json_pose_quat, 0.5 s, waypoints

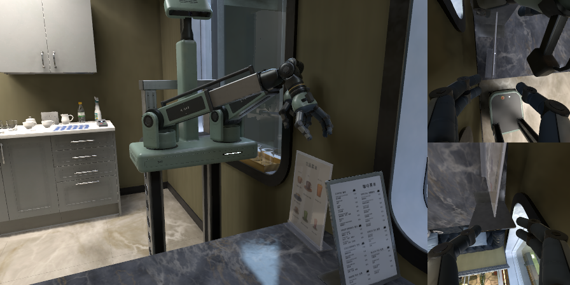R 638 216 387, 54 10 -84, -2 99 10, 60, tips 0 -39 145, 12 38 147, -12 38 147. L 487 248 392, 37 -21 -91, -14 -98 17, 59, tips 0 39 146, 12 -38 146, -12 -38 146. Camera 1380 -482 557, -90 39 -20, 40 92 -1
{"right": {"position": [0.638, 0.216, 0.387], "rotation": [0.282, 0.003, 0.958, 0.053], "gripper": 0.060, "thumb": [0.000, -0.039, 0.145], "index": [0.012, 0.038, 0.147], "middle": [-0.012, 0.038, 0.147]}, "left": {"position": [0.487, 0.248, 0.392], "rotation": [0.097, 0.975, -0.054, 0.193], "gripper": 0.059, "thumb": [0.000, 0.039, 0.146], "index": [0.012, -0.038, 0.146], "middle": [-0.012, -0.038, 0.146]}}

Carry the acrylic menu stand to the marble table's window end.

{"done": true}
